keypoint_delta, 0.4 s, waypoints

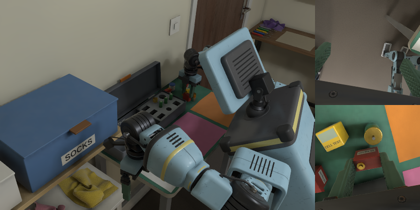R 208 911 1377, -1 100 -1, 73 0 -68, 39. L -20 734 624, 0 100 0, 44 0 90, 110. Base. Camera 966, 3 59 81, 100 -6 0

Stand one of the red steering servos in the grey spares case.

R496421495505500497498500506 L500500500 B500500500
